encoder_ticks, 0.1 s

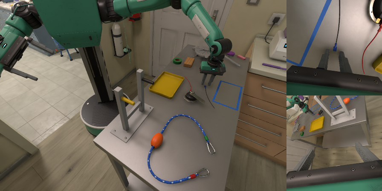R joints 55 31 -34 113 -93 81 17, 560 -52 248, 14 79 -60, 77 -46 -43, 110. L joints -59 116 24 65 -59 63 -39, 559 704 22, 0 -1 -100, -42 -91 1, 26. Torso joints 655. Camera 1074 245 505, -71 13 -70, 20 98 -2
2679,2402,1664,3329,995,2968,2238,110,1374,3365,2320,2792,1373,2766,1602,26,655

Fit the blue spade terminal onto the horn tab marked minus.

2679,2403,1664,3329,995,2968,2238,110,1365,3368,2322,2790,1377,2760,1605,26,655
